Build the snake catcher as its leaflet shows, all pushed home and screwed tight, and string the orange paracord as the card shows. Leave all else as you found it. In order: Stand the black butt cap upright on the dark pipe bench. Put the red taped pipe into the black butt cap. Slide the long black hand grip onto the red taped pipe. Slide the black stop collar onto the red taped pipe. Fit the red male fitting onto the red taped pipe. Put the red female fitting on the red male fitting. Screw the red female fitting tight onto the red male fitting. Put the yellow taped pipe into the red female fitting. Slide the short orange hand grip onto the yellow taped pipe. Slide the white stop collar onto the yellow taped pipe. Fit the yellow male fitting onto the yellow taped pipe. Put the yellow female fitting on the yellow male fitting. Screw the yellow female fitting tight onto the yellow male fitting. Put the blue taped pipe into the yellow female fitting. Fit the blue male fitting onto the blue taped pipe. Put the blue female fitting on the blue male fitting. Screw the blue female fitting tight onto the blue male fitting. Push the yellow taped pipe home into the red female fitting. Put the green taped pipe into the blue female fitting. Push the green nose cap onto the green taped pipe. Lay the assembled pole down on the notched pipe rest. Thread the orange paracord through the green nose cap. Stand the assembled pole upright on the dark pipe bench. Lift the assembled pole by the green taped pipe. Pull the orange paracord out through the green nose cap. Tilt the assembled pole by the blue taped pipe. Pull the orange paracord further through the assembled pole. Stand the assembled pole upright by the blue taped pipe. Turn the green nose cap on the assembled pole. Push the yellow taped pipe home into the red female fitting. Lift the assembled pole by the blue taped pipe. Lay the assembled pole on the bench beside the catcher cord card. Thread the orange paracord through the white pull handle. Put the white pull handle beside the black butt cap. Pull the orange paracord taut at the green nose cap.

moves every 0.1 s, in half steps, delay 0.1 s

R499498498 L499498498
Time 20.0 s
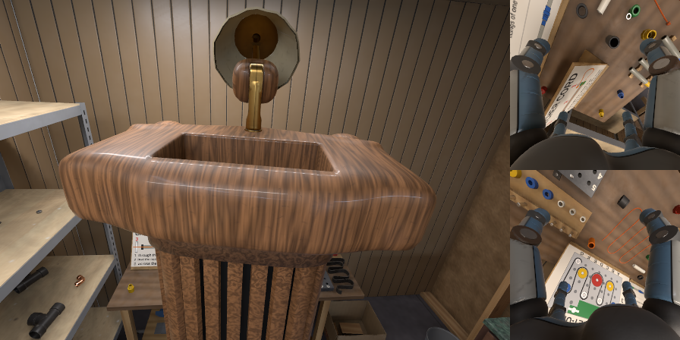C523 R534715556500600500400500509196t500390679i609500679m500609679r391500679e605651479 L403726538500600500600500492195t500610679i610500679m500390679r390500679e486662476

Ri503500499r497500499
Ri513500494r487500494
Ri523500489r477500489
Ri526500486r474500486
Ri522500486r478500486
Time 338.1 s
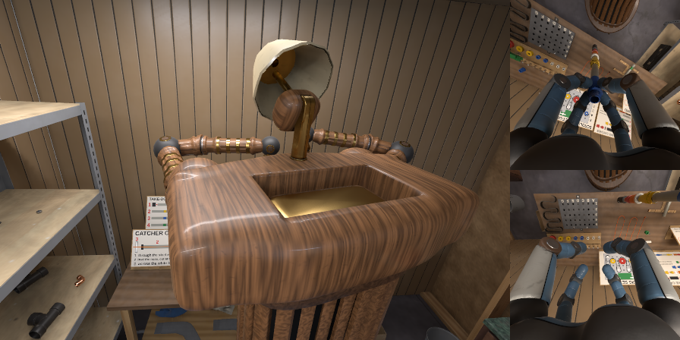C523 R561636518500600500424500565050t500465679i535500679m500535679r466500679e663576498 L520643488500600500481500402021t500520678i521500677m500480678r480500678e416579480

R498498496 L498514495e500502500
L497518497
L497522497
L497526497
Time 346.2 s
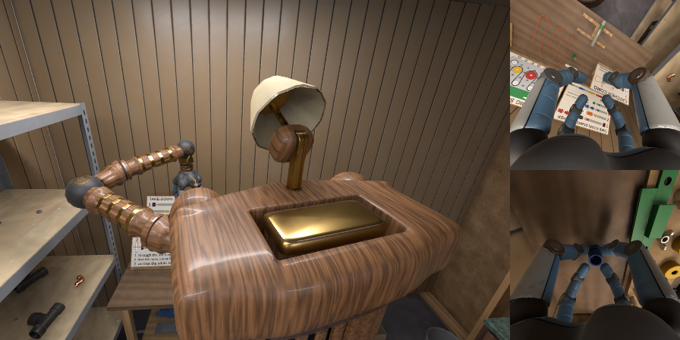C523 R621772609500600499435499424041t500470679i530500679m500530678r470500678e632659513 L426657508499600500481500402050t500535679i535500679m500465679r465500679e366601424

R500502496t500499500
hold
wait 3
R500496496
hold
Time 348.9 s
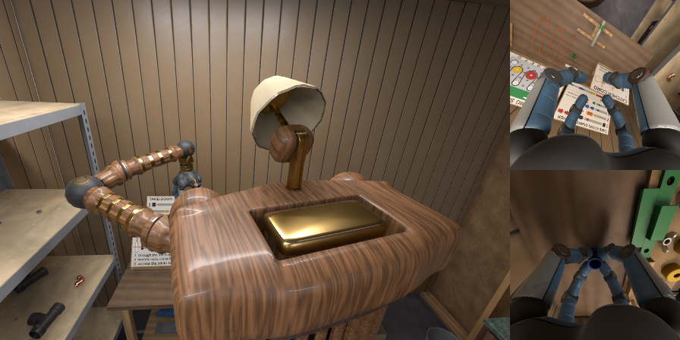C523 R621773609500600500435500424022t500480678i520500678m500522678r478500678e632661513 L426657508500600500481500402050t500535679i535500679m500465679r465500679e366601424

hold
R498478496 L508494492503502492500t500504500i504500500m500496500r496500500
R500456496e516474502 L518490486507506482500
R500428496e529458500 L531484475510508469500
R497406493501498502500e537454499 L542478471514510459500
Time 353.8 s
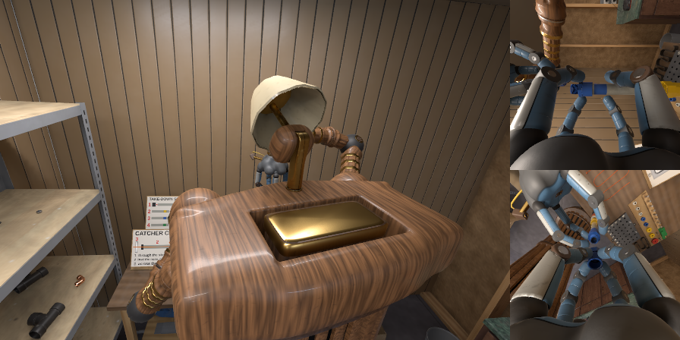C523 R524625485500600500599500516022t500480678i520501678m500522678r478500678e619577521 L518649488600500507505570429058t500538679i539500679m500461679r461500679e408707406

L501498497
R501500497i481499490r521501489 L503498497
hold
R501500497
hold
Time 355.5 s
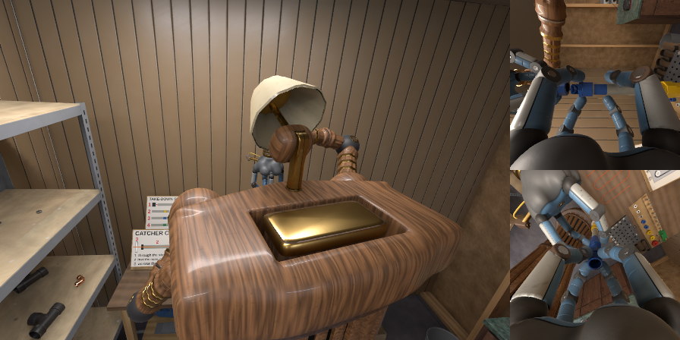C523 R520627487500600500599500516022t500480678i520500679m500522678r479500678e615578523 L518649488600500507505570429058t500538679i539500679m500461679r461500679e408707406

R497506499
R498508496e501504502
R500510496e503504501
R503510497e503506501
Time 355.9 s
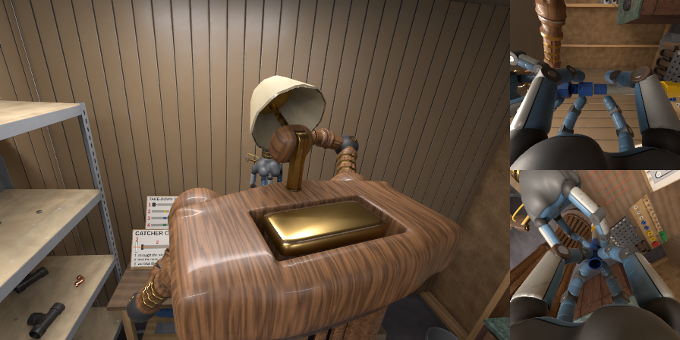C523 R519629488500600500599500516022t500480678i520501679m500522678r479500678e614579523 L518649488600500507505570429058t500538679i539500679m500461679r461500679e408707406

R501510497
R501510497
R501510497
R501508497
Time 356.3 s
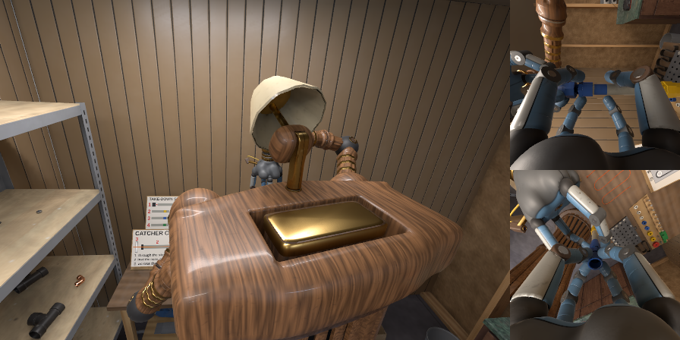C523 R519632488500600500599500516022t500480678i520501679m500522678r479500678e614580523 L518649488600500507505570429058t500538679i539500679m500461679r461500679e408707406

R500506496
R501498497
hold
hold
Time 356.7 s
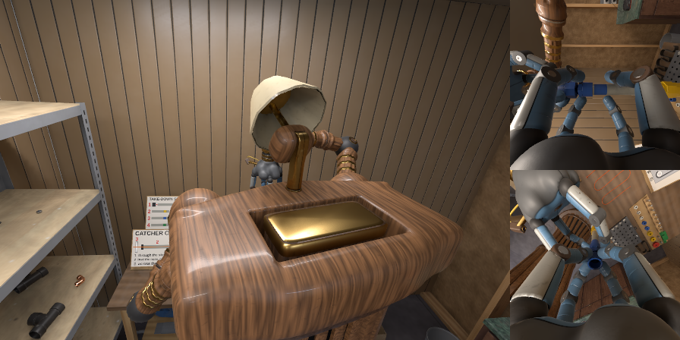C523 R519632488500600500599500516022t500480678i520501678m500522678r478500678e614580524 L518649487600500507505570429058t500538679i539500679m500461679r461500679e408707406

Rt499512493i481500489m500480489r520501489
hold
hold
R500500496 L498496496t500494500i495500500m500505500r505500500
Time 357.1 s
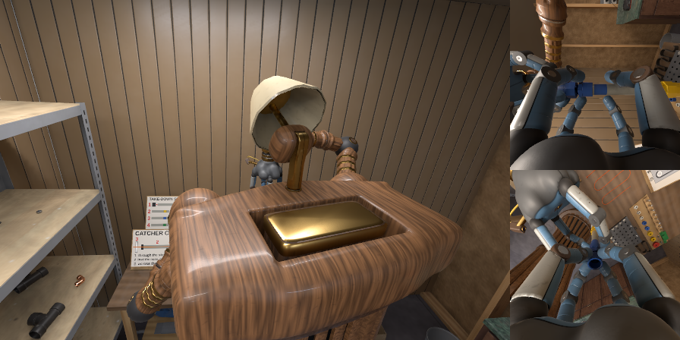C523 R519632488500600500599500516022t500480678i520500678m500522678r478500678e615581524 L518649488600500507505570429058t500538679i539500679m500461679r461500679e408707406

L497494497
L499494498t500494500m500505500r505500500
Lt500494500i495500500m500505500r505500500
Lt500494500i495500500m500505500r505500500
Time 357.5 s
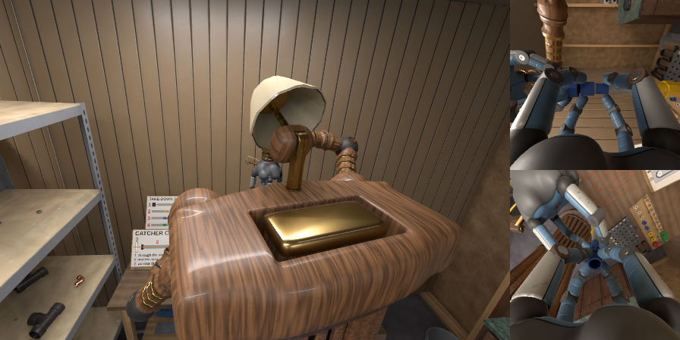C523 R519632488500600500599500516022t500480678i520500678m500522678r478500678e614581524 L517648488600500507505570429047t500532679i535500679m500466679r466500679e407707406

Lt500494500i498500500m500505500r505500500
Lt500494500i501500500m500501500r505500500
Lt500499499m500500499r505500500
Lt500500499r505500500
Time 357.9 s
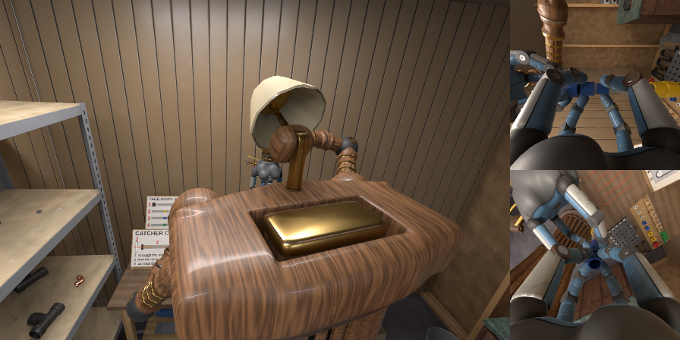C523 R519632488500600500599500516022t500480678i520500678m500522678r479500678e614580524 L517648488600500507505570429039t500526680i534501679m500468680r471500679e407707406

Lr506500500
Lt500497499i497499499m500504499r503501499
Lt500493497i491499496m500509497r507501496
Lt500489495i486499494m500514494r511501493
Li487500495r512501494
Lt500491496
Li490499496m502511495
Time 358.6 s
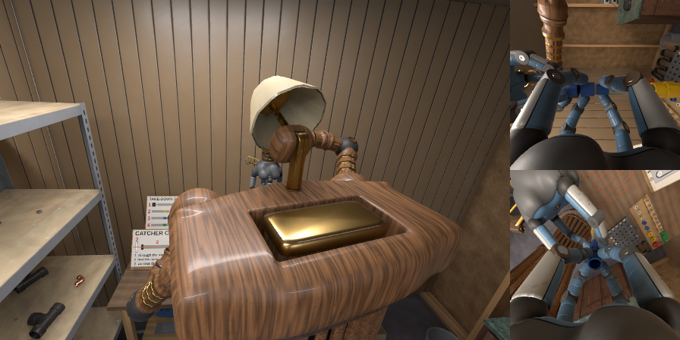C523 R519632488500600500599500516022t500480678i520500678m500522678r479500678e614580524 L517648488600500507505570429035t500525678i530501678m499471678r476499678e407707406

Lt500491496i489499496m502513495r512503494
Li488498495m502513494r513503493
Lt500490495
hold
R501500497500524500500 L501500497
R501500497500566500500e516456477 L500502496
R501500497500596500500e525430463 L500504496m504512495r512504494
R503500497500608500500e526424455
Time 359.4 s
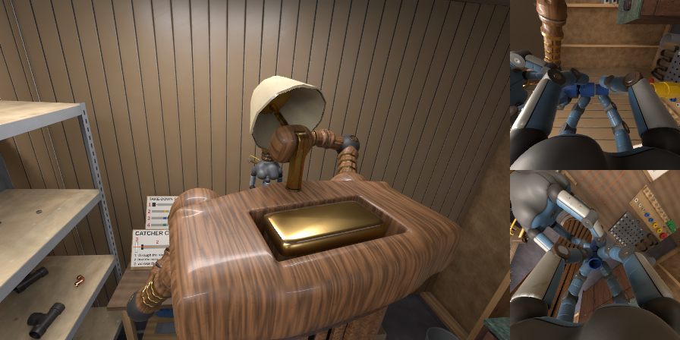C523 R519632488500600500600500493022t500480678i520500678m501522678r479501678e616576521 L517649488600500507505570429033t500524678i530501678m498471677r476498678e407707406

R503500497499606503500e523430453 Lt500492496i491497496r512506494
R502500499501594502500
R503500501500584500500
R502500499498580501500t499512494i480501489r520499489e504482485
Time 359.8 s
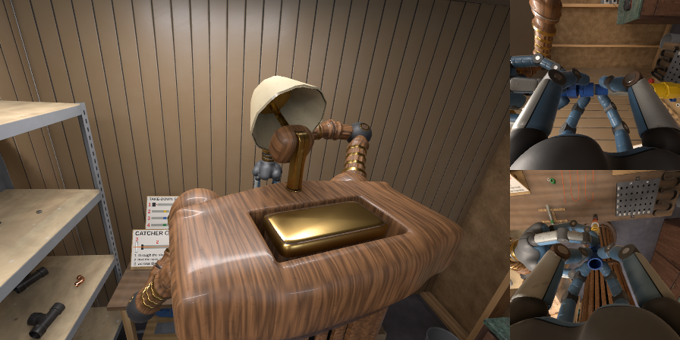C523 R519632488500600500565500424022t500480678i520500678m501522678r479501678e620559511 L517649487600499507505570429033t500524678i529502678m498471678r476498678e408708406

R501500497499578503500e500504500 Lm504513494r512508494
R502500499500578500500e501502502
R502500499500578500500e498506505
R503500497500578500500e499504503
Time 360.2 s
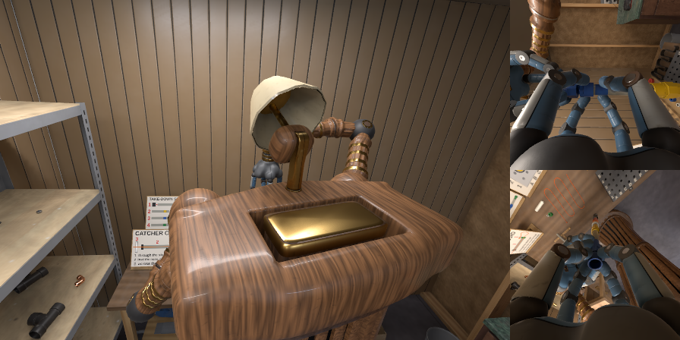C523 R519632488500600500509500400022t500480678i520500678m500522678r478500678e621556509 L517649488600499507505570429033t500524678i529502678m498471678r476498678e408707406

R502500495500578500500e500500500
R501500497500580500500e498506505 Li491496496m505513494r512509494
R501500497500580500500e499502503
R501500497500578500500e497506503
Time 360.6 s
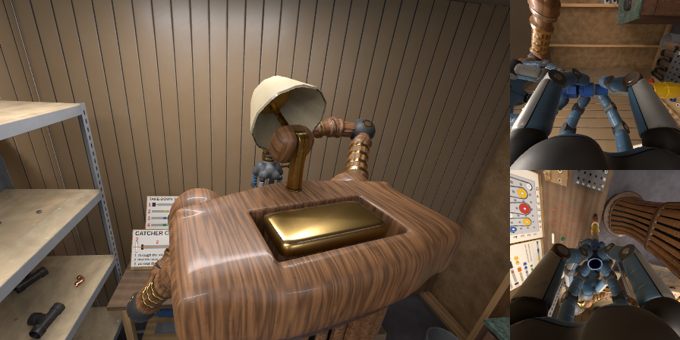C523 R520632488500600500450500413022t500480678i520500678m500522678r478500678e621557509 L517649487600499507505570429033t500524678i529502678m498471678r476498678e408707406

R501500497500578500500e499504503
R501500497500578500500e499502503
R501500497500580500500e498506505
R501500497500580500500e500500500 Lt499492496i491495495r512510493
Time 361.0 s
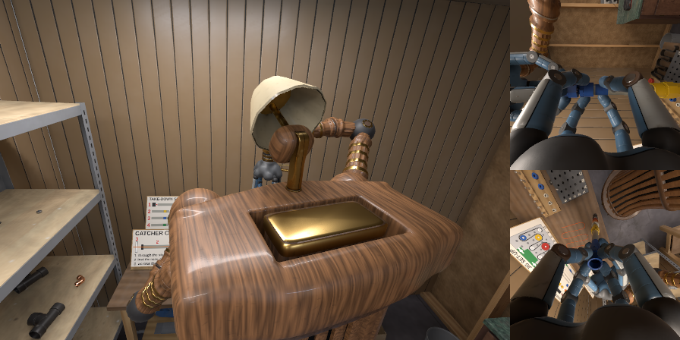C523 R520632488500600500410500457022t500480678i520500678m500522678r479500678e621556509 L517649488600499507505570429033t500524678i529501678m498471678r476498678e408707406

R501500497500578500500e499504503
R501500497500578500500e500504504
R501500497500578500500e501500502
R501502497500580500500e500506504
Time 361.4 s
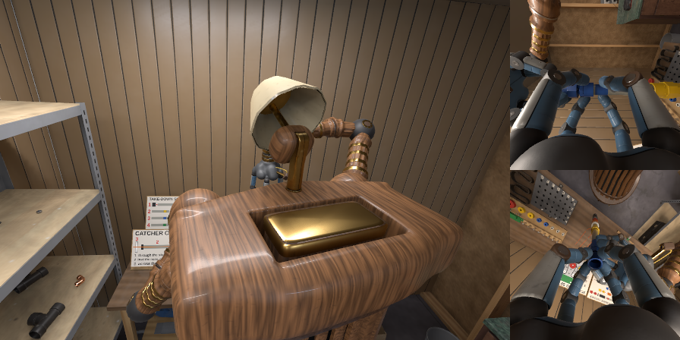C523 R519632487500600500401500517022t500480678i520500678m500522678r479500678e621556509 L517649487600499507505570429033t500524678i529501677m498471678r476498678e408707406

R501500497501580502500t499513493m498480489r520498489e500502500
R501500497501578502500e499504503
R501502497500578500500e497504503
R501502497500578500500e496508506 Lt499492496i491494496m506513494
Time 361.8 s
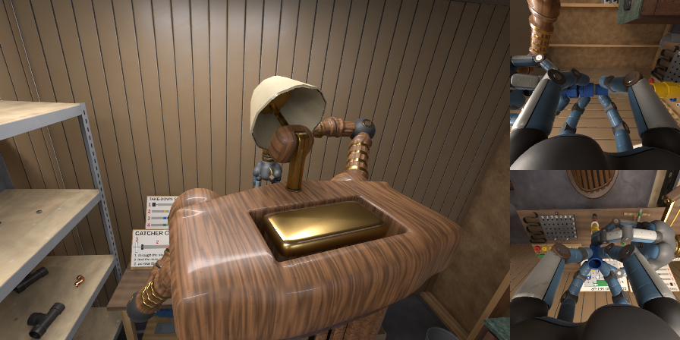C523 R519632487500600500429499571022t500480678i520500678m500522678r479500678e621556509 L517649487600500507505570429033t500524678i529501677m498471678r476498678e408707406

R501500497500580500500e497514512
R501502497500580500500e498512510
R501502497500578500500e498502501 Lt499492497
R501500497500578500500e500506504 Lt499492496
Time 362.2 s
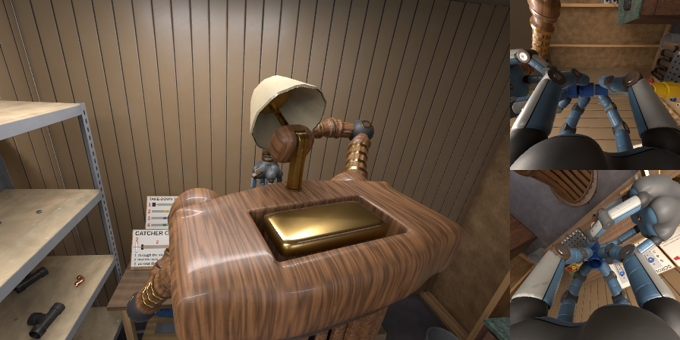C523 R519632487500600500483500599022t500480678i520500678m500522678r479500678e621558510 L517649488600500507505570429033t500524678i529501677m499471678r476498678e408707406

R501502497500578500500e499502503 Lt499492496
R501502497500578500500e499502503 Lt499492496r512509494
R501502497500580500500e500506504 Lt499492496
R501502497500580500500e501502502 Lt499492496m507514494
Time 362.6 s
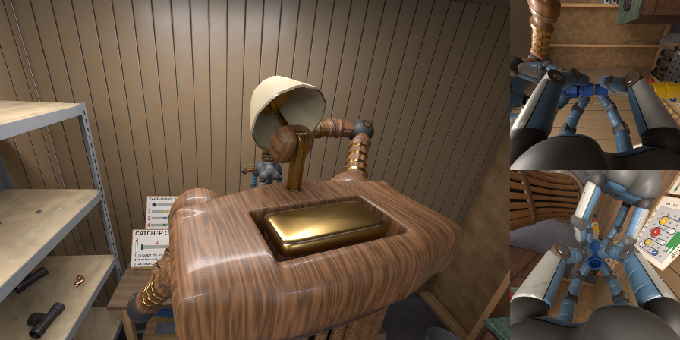C523 R519632487500600500542500591022t500480678i520500678m500522678r479500678e621557510 L517649487600500507505570429033t500524678i529501677m499471678r476498678e408707406

R502502499500566500500e498502501 Lt498492496
R501502497500534500500 Lt498492496
Lt498492496i491494497m507514493
Lt498492496
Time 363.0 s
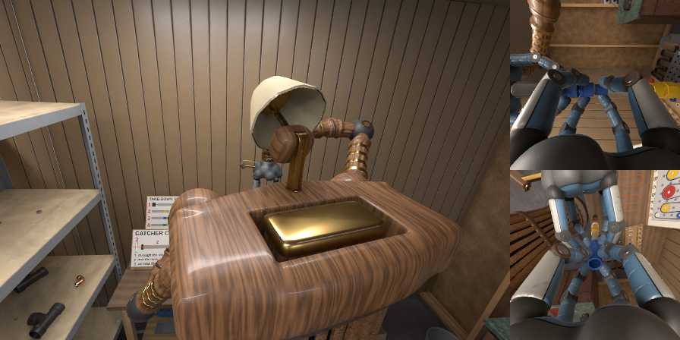C523 R519632488500600500578500562022t500480678i520500678m500522678r478500678e621557509 L517649487600500507505570429033t500524678i529501677m499471678r476498678e407707406

Lt498492496
R501498497500500500500t499513493r520500489 Lt498492496i491493496
Lt498492496
R501500497 Lt498492496
Lt498492496
Rt499509495i486501492m499486493r514500493 Lt498491496
R501502497t500503499i496500498m500496498r504500498e497516512 Lt498492496
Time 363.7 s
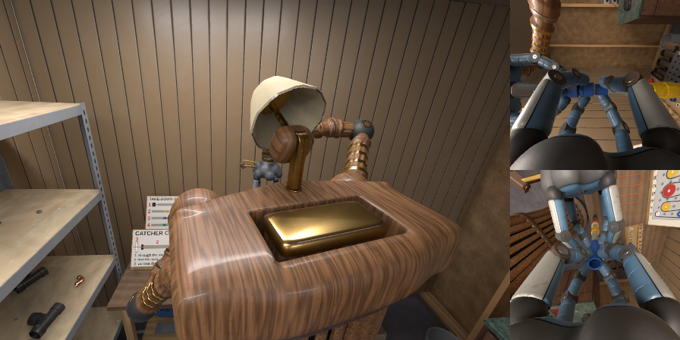C523 R519632488500600500579500562022t500480678i520500678m500522678r478500678e621557509 L517649487600499507505570429033t500524678i529501678m499471678r476498678e408707406

R501502497500488500500t500499500i501500500m500501500r499500500e493532523 Lt498492496
R501502497500450500500t500499500i501500500m500501500r499500500 Lt498491496
R502502499502412499500t500498500i502500500m500502500r498500500 Lt498491496
R502502499502396499500t500498500i502500500m500502500r498501500 Lt498491496
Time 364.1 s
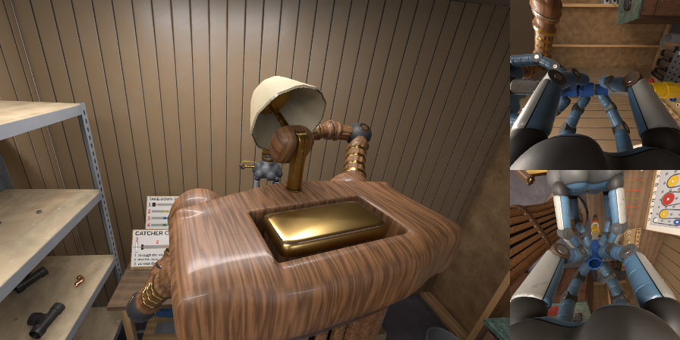C523 R519632487499600500567501574026t500478679i522500679m500524678r477499679e620563514 L517649487600500507505570429033t500524678i529501678m499471678r476498678e408707406

R501500497500392500500t500494500i506500500m500506500r495501500 Lt498491496
R502500495500394500500t500493499m500504500 Lt498491496
R503500497502396499500t500495499r497500500e469572534 Lt498491496
R501500497502394499500t500499500 Lt498491496
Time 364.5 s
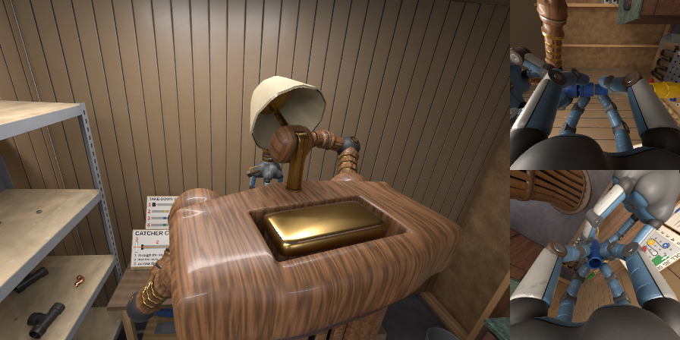C523 R519633488499600500493500600036t500473679i526500679m500528678r473500678e615582524 L517649488600500507505570429033t500524678i529501678m499471678r476498678e407707406

R500500496502394499500 Lt498491495
R500500496501396497500 Lt498491495m508514493
R499500498501396497500 Lt498491495
R499500498502394499500e459562516 Lt498491496i491492496
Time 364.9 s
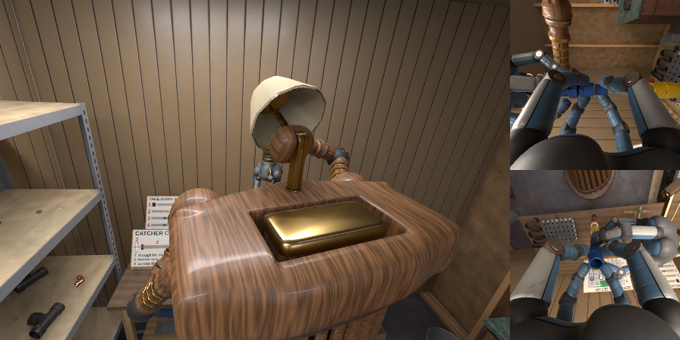C523 R520633487499600500422500563037t500471679i528500679m500528678r472500679e608598530 L517649487600500507505570429033t500524678i529501678m499471678r476498678e407707406

R500500496502396499500 Lt498491496
R502500495502402499500e468542508 Lt498491496
R501498497502406499500e488516503 Lt498491496
R501498497502408499500e496500500 Lt498491495
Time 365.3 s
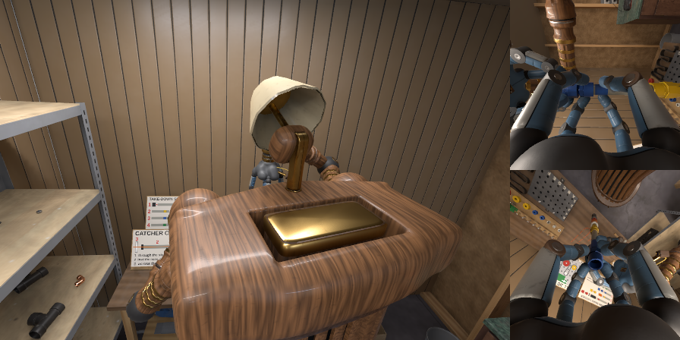C523 R519633488499600500401499488037t500472679i528500679m500528678r472500679e600610533 L517649487600499507505570429033t500524678i529501678m499471678r476498678e407708406

R500498496502410499500e498500501 Lt498491495
R501500497500410500500e500504500 Lt498491495
R501500497500408500500e502502499 Lt498491496
R501500497502408499500e500500500 Lt498491496
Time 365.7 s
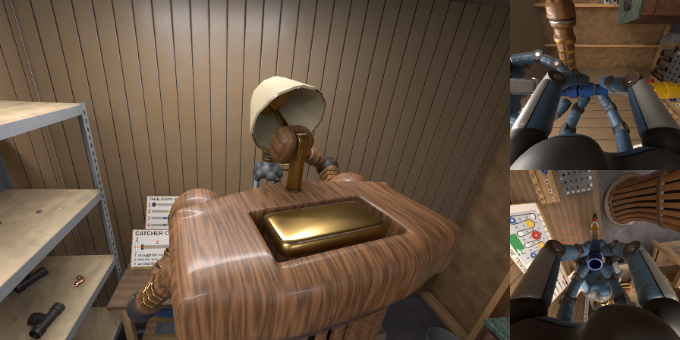C523 R519633487500600500432500426037t500472679i528500679m500528678r472500679e599610533 L517649487600499507505570429033t500524678i529501678m499471678r476498678e408707406

R501498497502410499500e498502501 Lt498491496
R501498497500410500500e503504501 Lt498491496
R501500497500408500500e504502500 Lt498491495
R501500497501408502500e504506500 Lt498491495
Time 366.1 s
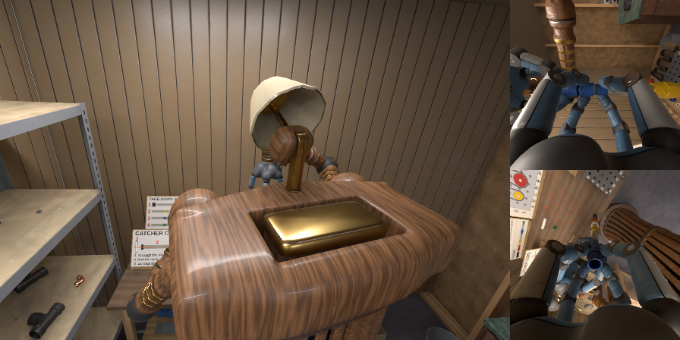C523 R519633488500600500497500400037t500472679i528500679m500528678r472500679e599610533 L517649487600499507505570429033t500524678i529501678m499471678r476498678e408708406

R503498497501410502500e502506499 Lt498491495
R503498497500410500500e503506501 Lt498491496
R501498497500422500500e497502499 Lt498491496
R499500498500458500500 Lt498491496
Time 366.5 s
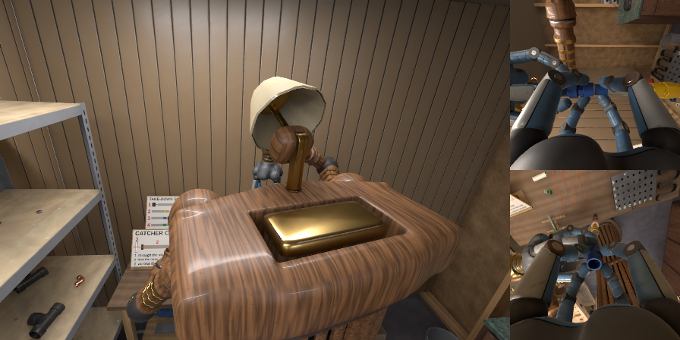C523 R519633487500600500563500422037t500472679i528500679m500528678r472500679e599610533 L517649487600499507505570429033t500524678i529501678m499471678r476498678e407708406

R501500497 Lt498491495
Lt498491495
Lt498491495
Lt498491496
Lt498491496
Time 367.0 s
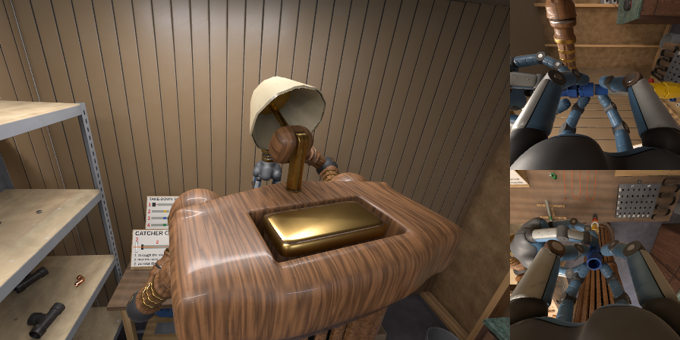C523 R519633488500600500576500435037t500472679i528500679m500528678r472500679e599610533 L517649487600499507505570429033t500524678i529501678m499471678r476498678e407708406

R503498497 Lt498491496
Lt498491496
Lt498491496
Lt498491496i491491495
Lt498491495
Rt500502500i498500500r501500500 Lt498491495
Rt500505500i495500500m500496500r504500500e510490498 Lt498491496
Re518480496 Lt498491496i491492496
Rt500505500i495500500r504500500 Lt498491496
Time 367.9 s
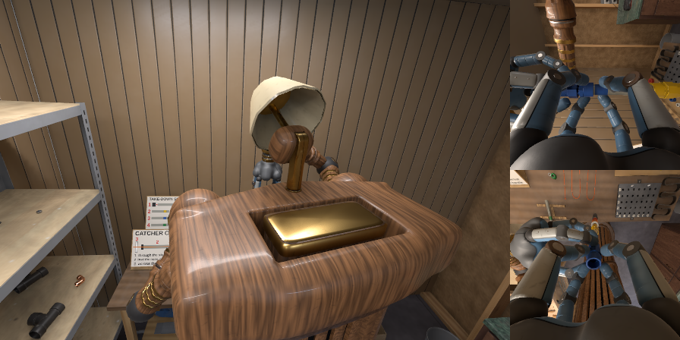C523 R519633487500600500576500435035t500473679i527500679m500528678r473500679e600609533 L517649487600499507505570429033t500524678i529501678m499471678r476498678e407708406

Rt500503500i495500500m500496500r505500500 Lt498491496
Rt500499500i495500500m500496501 Lt498491496
Rt500499500i494500500r500499500 Lt498491496
Ri499500499m500495500r499500499 Lt498491495
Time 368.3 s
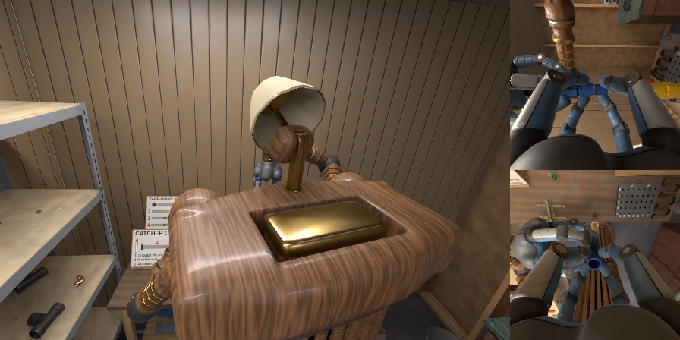C523 R520633487500600500576500435027t500476679i522500679m500523679r476500679e601607532 L517649487600500507505570429033t500524678i529501678m499471678r476498678e408708406

Rm500494499 Lt498491495
Rt500503498i495500497m501496498r504500498 Lt498491495
Rt500508496i487500494m501490494r512500495 Lt498491496
Rt500512494i482500491m501486491r517500492 Lt498491496
Rt500511495i483500492m500486492r515500493 Lt498491496
Re510490498 Lt498491496
